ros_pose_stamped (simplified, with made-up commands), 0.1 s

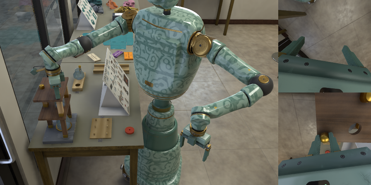R 592 -207 308, 0 0 -100, -49 -87 0, 25. L 329 421 170, 0 0 -100, 0 100 0, 110. Base. Camera 1099 753 1051, -62 -53 -58, -67 74 3
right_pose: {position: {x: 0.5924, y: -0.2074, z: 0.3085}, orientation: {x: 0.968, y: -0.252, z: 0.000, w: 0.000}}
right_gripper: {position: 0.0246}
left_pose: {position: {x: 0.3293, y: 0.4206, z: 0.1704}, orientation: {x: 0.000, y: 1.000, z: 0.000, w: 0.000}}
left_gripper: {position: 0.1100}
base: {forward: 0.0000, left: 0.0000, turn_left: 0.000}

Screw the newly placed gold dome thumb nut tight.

right_pose: {position: {x: 0.5918, y: -0.2069, z: 0.3031}, orientation: {x: 0.879, y: -0.477, z: 0.000, w: 0.001}}
right_gripper: {position: 0.0000}
left_pose: {position: {x: 0.3303, y: 0.4207, z: 0.1702}, orientation: {x: 0.000, y: 1.000, z: 0.000, w: 0.000}}
